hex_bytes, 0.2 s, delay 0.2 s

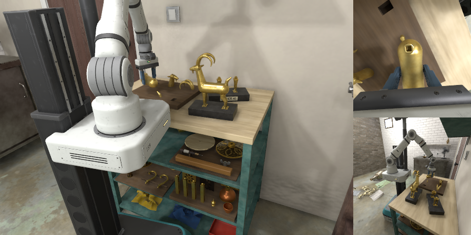R -169 399 1216, 0 100 0, -83 0 -56, 52. Base. Camera 497, -3 46 89, 100 6 0

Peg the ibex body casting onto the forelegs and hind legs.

8A16E97887FB8019CCACB800800800
